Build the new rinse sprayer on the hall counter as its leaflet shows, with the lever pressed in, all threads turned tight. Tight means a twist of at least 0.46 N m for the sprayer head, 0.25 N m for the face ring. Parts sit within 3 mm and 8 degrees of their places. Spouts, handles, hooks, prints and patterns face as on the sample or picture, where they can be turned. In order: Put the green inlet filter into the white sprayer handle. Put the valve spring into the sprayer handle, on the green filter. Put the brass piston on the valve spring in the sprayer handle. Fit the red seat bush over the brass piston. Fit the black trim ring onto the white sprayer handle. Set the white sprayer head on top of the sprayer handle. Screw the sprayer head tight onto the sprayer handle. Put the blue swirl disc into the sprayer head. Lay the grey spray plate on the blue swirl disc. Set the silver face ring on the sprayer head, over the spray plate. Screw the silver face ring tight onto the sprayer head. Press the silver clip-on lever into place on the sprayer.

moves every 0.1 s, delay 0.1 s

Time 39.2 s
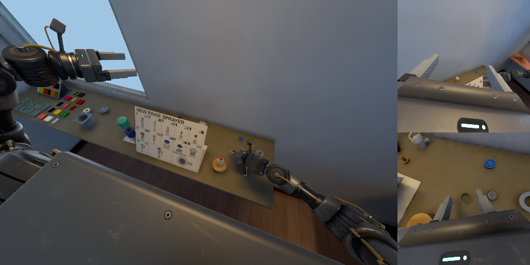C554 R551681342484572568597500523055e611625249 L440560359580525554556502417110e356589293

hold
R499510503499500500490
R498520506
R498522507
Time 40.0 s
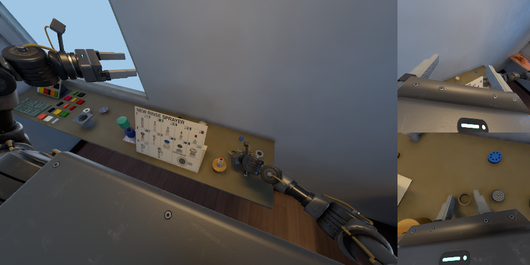C554 R550689345484572567597500523045e606627250 L440560359580525554556502417110e356590293

hold
hold
R500500500500501500481
hold
hold
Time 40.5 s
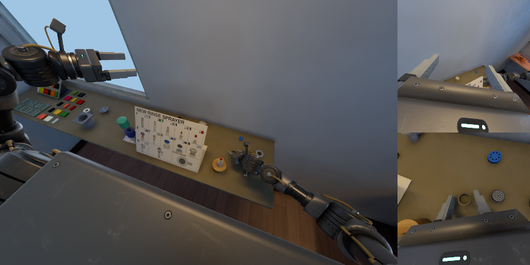C554 R550689345484572567597500523044e606627250 L440560359580525554556502417110e356590293

hold
hold
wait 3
R500489498 L504510509499498501460
R500476496500499500500 L509522520498497503460
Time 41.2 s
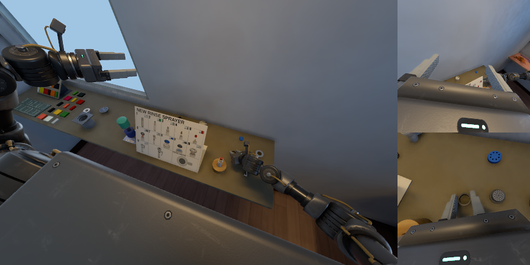C554 R550689345484572567597500522030e606627250 L440560359580525555556502417110e356590293

R498462491500498500500 L516538530496495505460
R493455485500496500500 L521549536495494507463
R486449476500495500500 L526558537493491509500e510495524
R480449469500494500500 L528560536492488510500e520502534
